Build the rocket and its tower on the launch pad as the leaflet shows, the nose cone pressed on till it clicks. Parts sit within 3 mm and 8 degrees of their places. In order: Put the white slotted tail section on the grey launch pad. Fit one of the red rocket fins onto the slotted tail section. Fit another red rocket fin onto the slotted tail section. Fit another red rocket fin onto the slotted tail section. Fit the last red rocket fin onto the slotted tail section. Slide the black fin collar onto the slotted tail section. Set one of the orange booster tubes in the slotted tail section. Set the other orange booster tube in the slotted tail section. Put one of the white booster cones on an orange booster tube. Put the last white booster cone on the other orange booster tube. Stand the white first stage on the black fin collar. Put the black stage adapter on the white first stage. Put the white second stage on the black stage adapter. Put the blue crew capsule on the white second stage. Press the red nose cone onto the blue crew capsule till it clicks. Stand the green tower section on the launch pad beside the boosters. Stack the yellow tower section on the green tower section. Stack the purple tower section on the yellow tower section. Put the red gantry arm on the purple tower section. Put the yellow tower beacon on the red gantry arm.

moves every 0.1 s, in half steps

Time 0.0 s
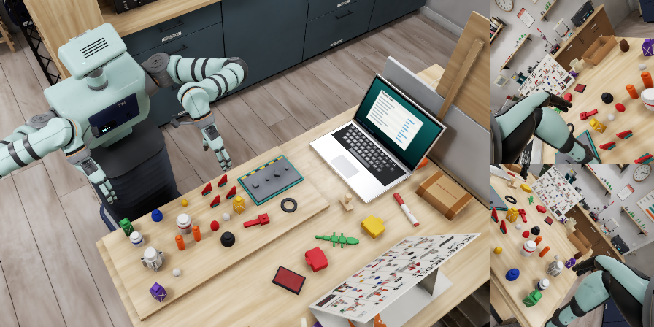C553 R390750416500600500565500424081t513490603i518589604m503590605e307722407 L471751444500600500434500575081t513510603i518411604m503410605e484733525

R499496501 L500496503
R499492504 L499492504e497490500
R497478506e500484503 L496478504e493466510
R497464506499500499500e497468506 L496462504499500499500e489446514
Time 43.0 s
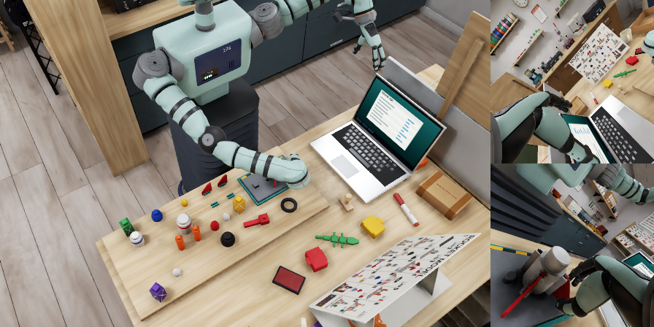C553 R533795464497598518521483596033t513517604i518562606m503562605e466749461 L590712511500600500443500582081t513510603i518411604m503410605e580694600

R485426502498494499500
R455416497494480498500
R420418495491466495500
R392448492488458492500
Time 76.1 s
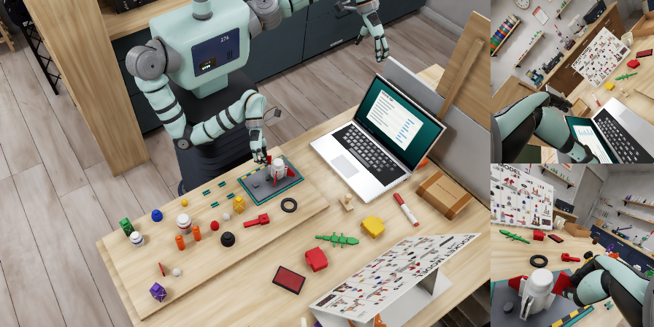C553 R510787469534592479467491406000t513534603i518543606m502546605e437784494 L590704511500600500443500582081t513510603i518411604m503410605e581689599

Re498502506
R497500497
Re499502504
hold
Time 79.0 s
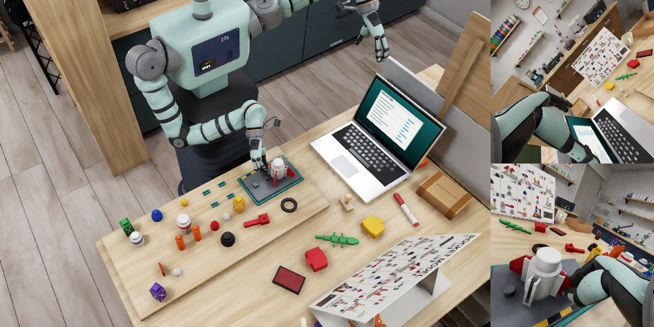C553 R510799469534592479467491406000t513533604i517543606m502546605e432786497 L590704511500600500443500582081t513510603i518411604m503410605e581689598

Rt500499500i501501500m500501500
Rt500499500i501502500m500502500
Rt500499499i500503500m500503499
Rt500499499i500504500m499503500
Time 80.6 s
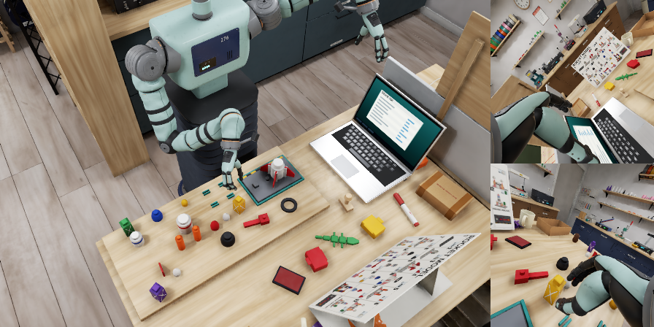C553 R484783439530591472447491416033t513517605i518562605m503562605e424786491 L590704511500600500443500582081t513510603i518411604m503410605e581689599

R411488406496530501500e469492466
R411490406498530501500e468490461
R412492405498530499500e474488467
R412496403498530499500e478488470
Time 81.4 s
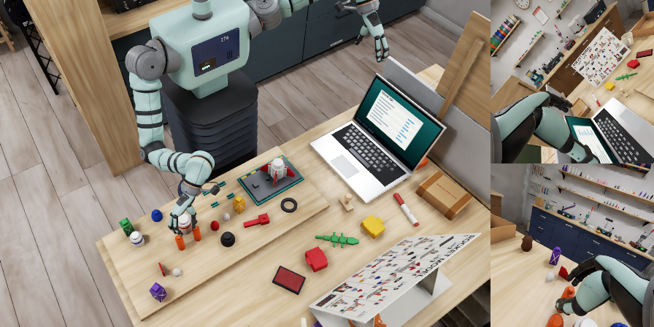C553 R445782396514590459416489447033t513517605i518562605m503562605e412780474 L590704511500600500443500582081t513510603i518411604m503410605e581689599

R413516407498526501500e465464450
R418526413496522501500e463464456
R427536422498516499500e463466462
R450538450498510499500e474476475
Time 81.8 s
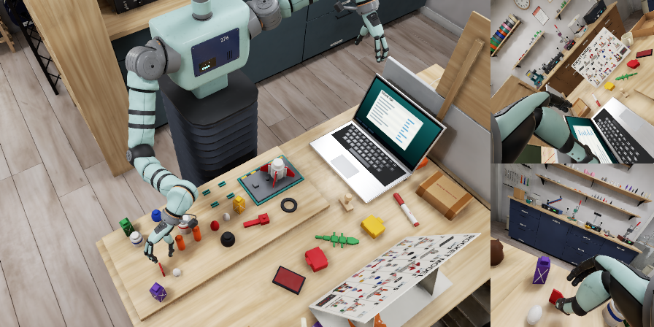C553 R429789378507590457409488460033t513517605i518562605m503562605e404772464 L590704511500600500443500582081t513510603i518411604m503410605e581689599

R475532478
R490518493
hold
hold
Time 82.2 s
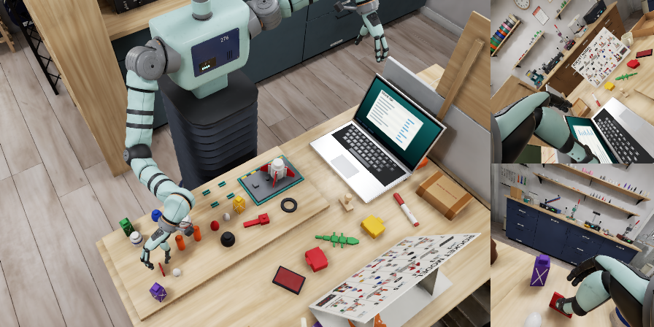C553 R427793376507590457409488461033t513517605i518562605m503562605e402771463 L590704511500600500443500582081t513510603i518411604m503410605e581689599

hold
R499510502t500504500i500497500m500497500
R499522502t500506500i500495500m500495500
R499526502i500495500m500495500
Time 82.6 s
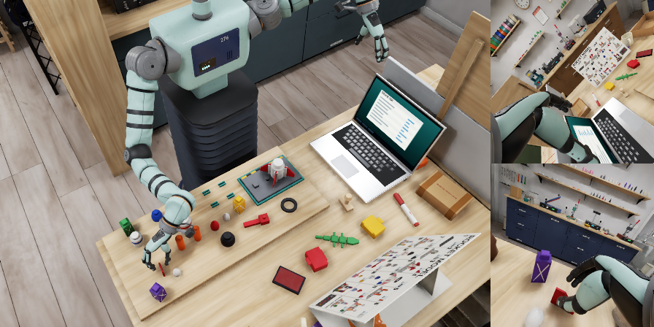C553 R427796376507590457409488461026t513521605i518559605m503559605e402771464 L590704511500600500443500582081t513510603i518411604m503410605e581689599

R498524501t500505500i500495500m500495500
R498520501t500505500i500495500m500495500
R499512502500500500500t500505500i500495500m500495500
R499504502t500505500i500495500m500495500
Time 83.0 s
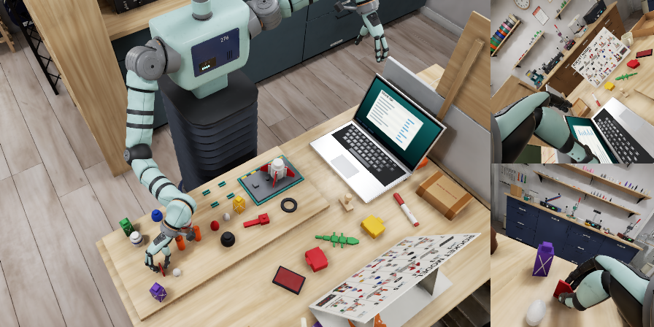C553 R427801376506590457409488461014t513526605i518553605m503553605e402772464 L590704511500600500443500582081t513510603i518411604m503410605e581689599

Rt500505500i500495500m500495500
Rt500505500i500495500m500495500
Rt500505500i500494500m500495500
Rt500505500i500494500m500495500
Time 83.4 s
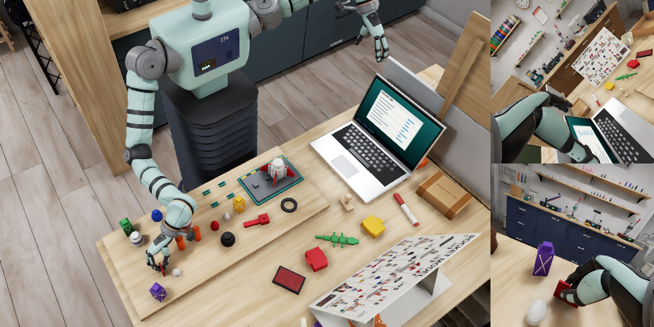C553 R428801376506590457409488461003t513532605i518547606m503547606e402772465 L590704511500600500443500582081t513510603i518411604m503410605e581689599

Rt500506500i500494500m500494500
R498496501t501512496i499492497m500496498
R498484501t503525487i499484491m501493495
R501466504t505536477i498478486m501489493
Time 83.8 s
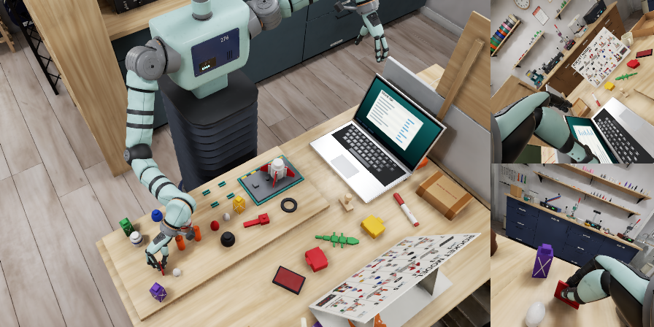C553 R427798376506590457409488461000t513534605i516544606m504544605e402772464 L590704511500600500443500582081t513510603i518411604m503410605e581689599

R512438516504494501500t505535478m501490494e506498495
R527416529509486505500t505534479i500475486m500488494e512498495
R544414547516474509500m499487493e525504501
R560426564521462513500e536508505
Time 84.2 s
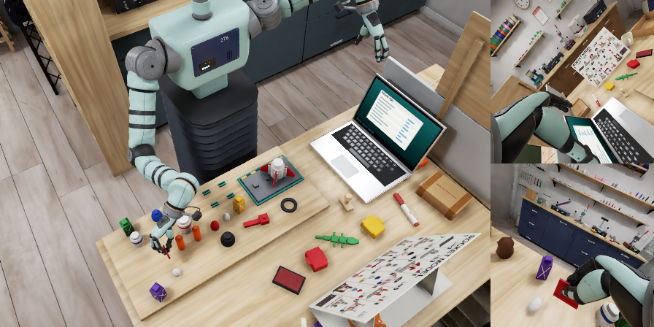C553 R435782384508594466417488446000t514535604i517545606m505545605e405772464 L589703511500600500443500582081t513510603i518411604m503410605e581689599

R563444567525456516500e538508505
R561456560524454518500
R560466558523452521500
R559472560522450523500
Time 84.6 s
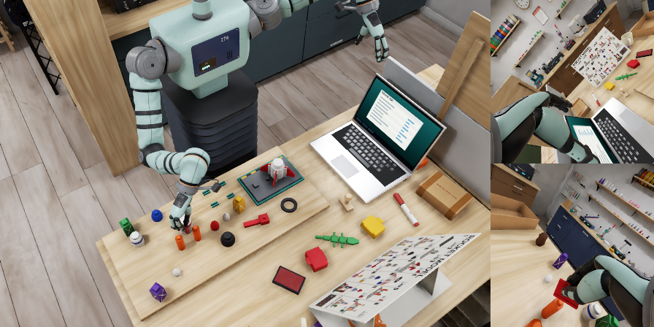C553 R449774399502599484443488419000t514535604i517545606m505545605e413774466 L590704511500600500443500582081t513510603i518411604m503410605e581689599

R561474562520450525500
R564476565515450527500
R564480565512452529500e569510529
R564482565512452531500
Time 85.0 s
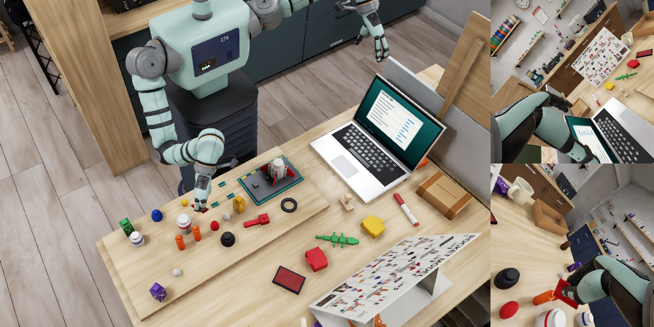C553 R462769413485599493479490403000t514535604i517545606m505545605e426776471 L590704511500600500443500582081t513510603i518411604m503410605e581689599

R563484567508452530500
R561486567504452528500
R560490564502454530500e540506533
R556492563498456529500e538506534
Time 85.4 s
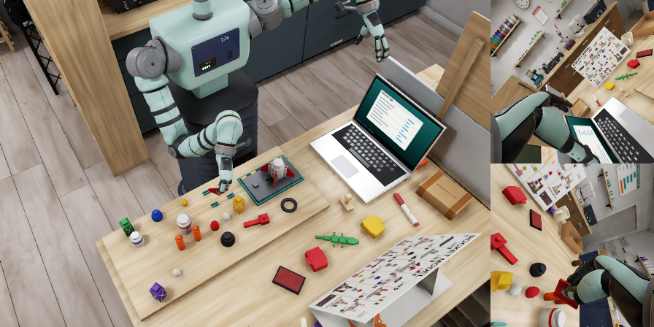C553 R476767427466593485518491402000t514535604i517545606m505545605e436777478 L590704511500600500443500582081t513510603i518411604m503410605e581689599

R556494565496456526500e525504526
R556496563494456525500
R553498560493458525500
R551500559489458524500
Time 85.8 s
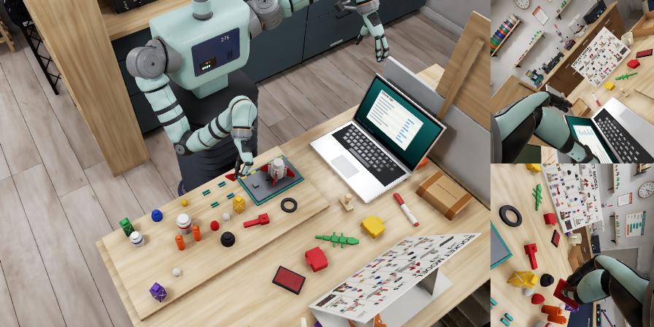C553 R488766441456583466551492414000t514535604i517545606m505545605e440778482 L590704511500600500443500582081t513510603i518411604m503410605e581689599

R549500559487458521500
R547502558488460519500
R545504557487462517500
R544506555485462516500
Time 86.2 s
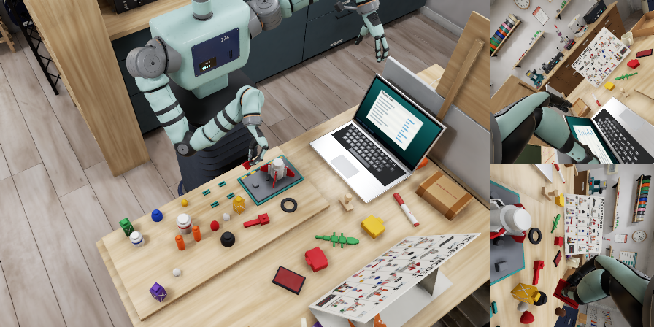C553 R499766453458571444575493435000t514535604i517545606m505545605e441777480 L590704511500600500443500582081t513510603i518411604m503410605e581689599

R543510553483462514500
R541512552482462511500
R539514551482464511500
R539516549483464509500
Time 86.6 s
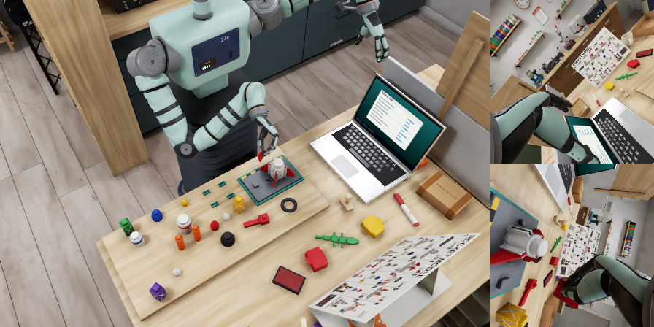C553 R510769464471557423591493460000t514535604i517545606m505545605e442773475 L590704511500600500443500582081t513510603i518411604m503410605e581689599

R546524556483464509500
R551536561481466507500e534464479
R549550559484470504500e535464481
R541560550487474502500
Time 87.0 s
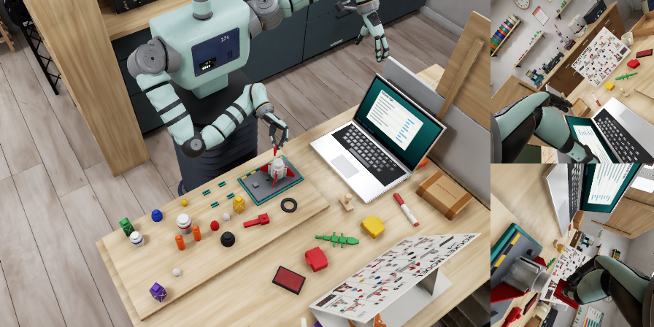C553 R521778477488544411599494484000t514535604i517545606m505545605e448766470 L590704511500600500443500582081t513510603i518411604m503410605e581689599

R524554530491482502500
R509540513
R499522502
Rt504533480i498474485
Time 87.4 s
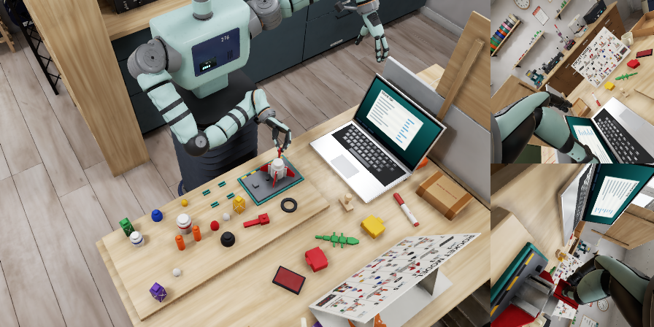C553 R524786480493541409599494490000t514535604i517545606m505545605e451765471 L590704511500600500443500582081t513510603i518411604m503410605e581689599

hold
R498496501
hold
R500500500503498505500
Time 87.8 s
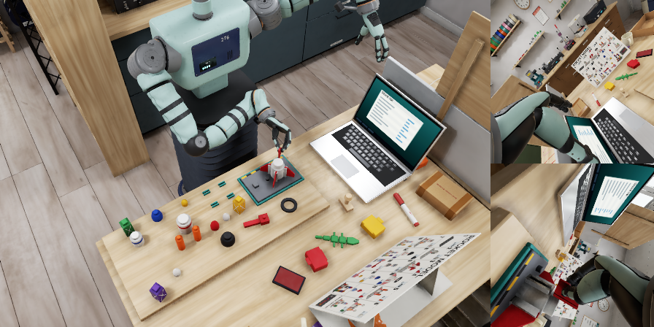C553 R524786480493542409599495490000t514535604i518545606m505545605e451765471 L590704511500600500443500582081t513510603i518411604m503410605e581689599

R500502500506496508500
R498502501505498506500
R496502501
R496502501
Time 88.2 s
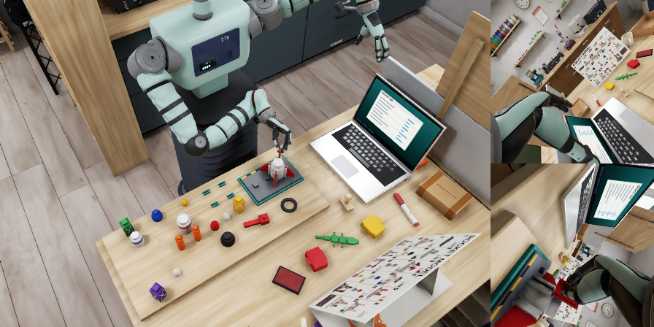C553 R524787480493544410600499491000t514535604i518545606m505545605e451764470 L590704511500600500443500582081t513510603i518411604m503410605e581689599

R496502501
R498502501
R500500500
R501498498
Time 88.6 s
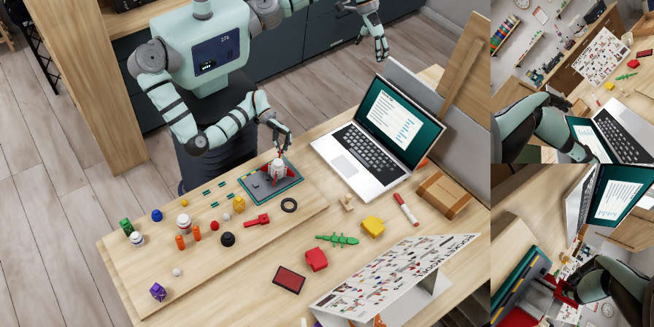C553 R525788480493544410600499491000t514535604i518545606m505545605e451765470 L590704511500600500443500582081t513510603i518411604m503410605e581689599

R501498498
R498498499
R494498500
hold
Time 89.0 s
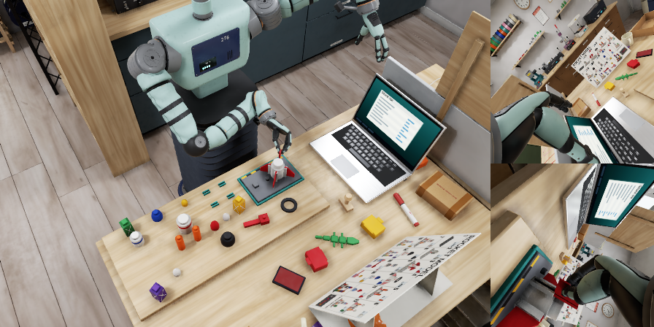C553 R524788480493544410600499491000t514535604i518545606m505545605e451765470 L590704511500600500443500582081t513510603i518411604m503410605e581689599

R495498503
R497500503
R499500502
R499502502
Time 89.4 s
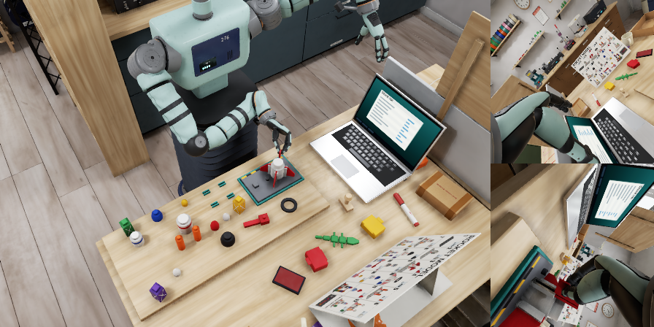C553 R524788480493544410600499491000t514535604i518545606m505545605e451765471 L590704511500600500443500582081t513510603i518411604m503410605e581689599

R498504501
R498502501
R498500501
hold
hold
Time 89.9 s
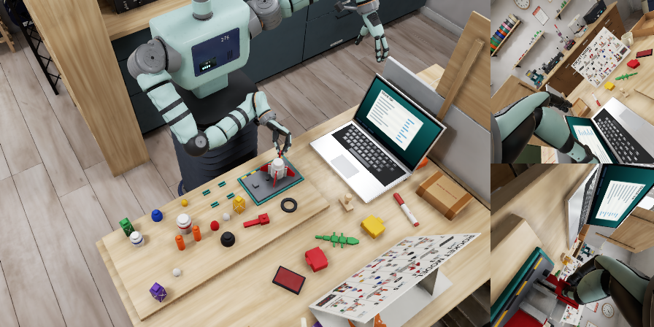C553 R524790480493544410600499491000t514535604i518545606m505545605e451765471 L590704511500600500443500582081t513510603i518411604m503410605e581689599

R498500501
R498506501e505494497
R498512501
R498516501
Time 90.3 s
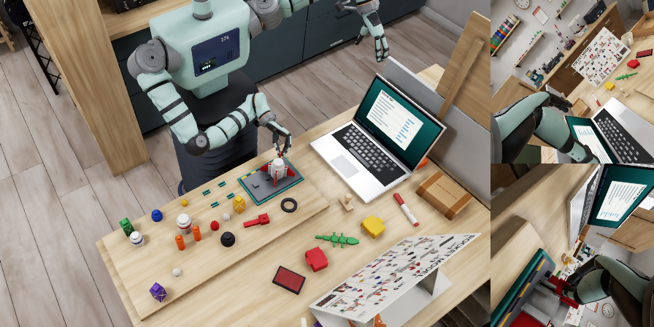C553 R524791480493544410600499491000t514535604i518545606m505545605e451764470 L590704511500600500443500582081t513510603i518411604m503410605e581689599

R498520501
R498522501
R498522501
R498520501
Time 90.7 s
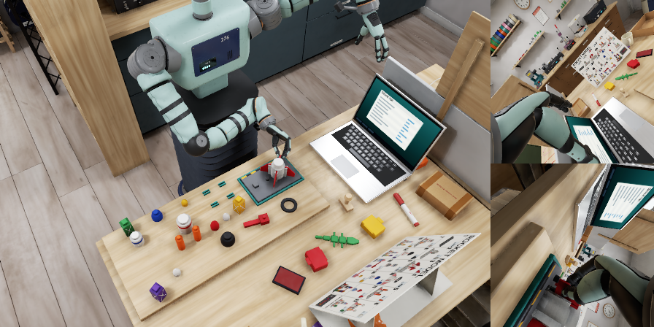C553 R524797480492544410600499491000t514535604i518545606m505545605e451765471 L590704511500600500443500582081t513510603i518411604m503410605e581689599

R498514501
R498508501
Rt504532481i497475485m500486492
hold
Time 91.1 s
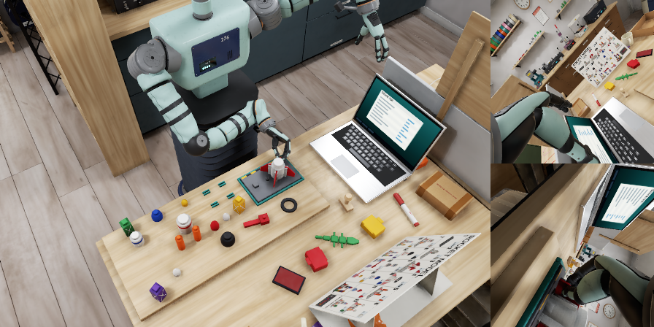C553 R524799480493544410600499491000t513535604i518545606m504545605e451766472 L590704511500600500443500582081t513510603i518411604m503410605e581689599

Rm500487493
Rm502489494
Rt503526487i497481490m501492496
Rt501509496i499493497m498496498
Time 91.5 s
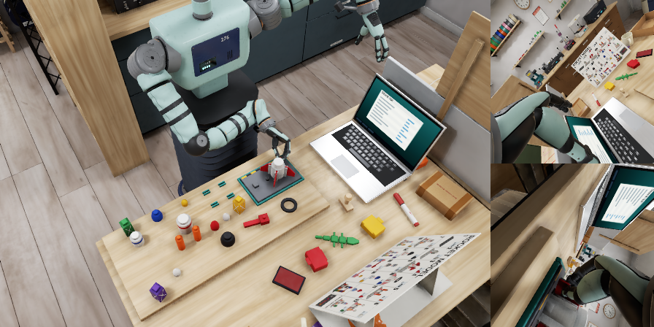C553 R524799480493544410600499491000t514535604i519544606m506545605e451766472 L590704511500600500443500582081t513510603i518411604m503410605e581689599

R498496501t499500500i500501500m496500500
Rt500499500i499501500m499501500
Rt500499500i500502500m499502500
Rt500499499i500502499m500502499
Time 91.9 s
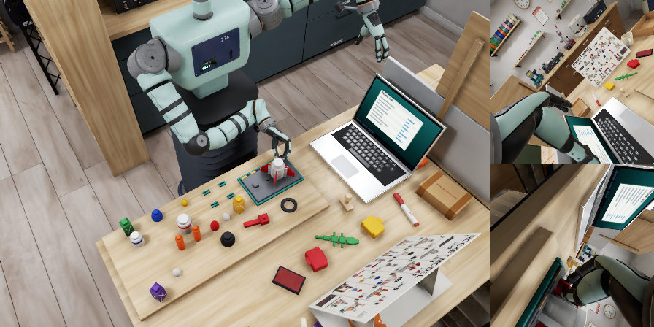C553 R525799480493544410600499491002t513532605i518547606m502546606e451766472 L590704511500600500443500582081t513510603i518411604m503410605e581689599

Rt500495499i500506499m500505499
Rt500488500i500511500m500510500
Rt499485500i500514500m501515500
R498494501t499483500i500516500m501516500
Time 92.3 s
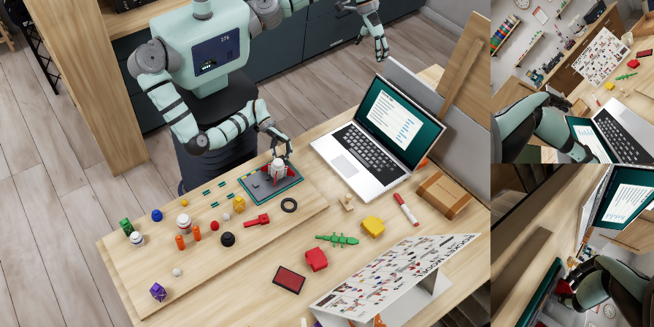C553 R524799480493544410600499491022t513522604i518557605m502556605e451766472 L590704511500600500443500582081t513510603i518411604m503410605e581689599

R498482501t500483500i499517500m501517500
R496462499502500501500t500482500i499518500m501518500e503490490
R497430491511498499500t500482500i500518500m500519500e499480475
R501404477521496498500t500483498i500514499m500518500e491472462
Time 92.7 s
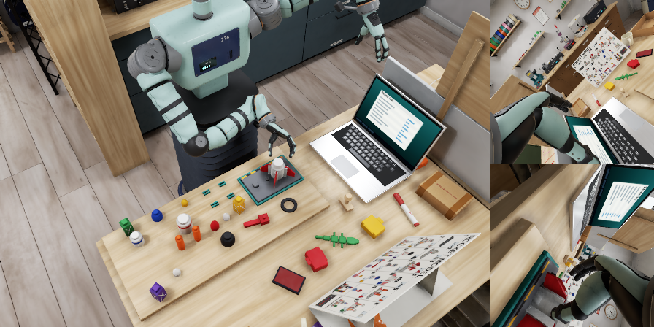C553 R525790479493547412600499492065t513501605i518579606m503578605e451763469 L590704511500600500443500582081t513510603i518411604m503410605e581689599

R504416445542494498500t500488499i500509499e475452436
R508444411559494497500i500505499e455432413
R509482394566492495500
R510512390570492496500
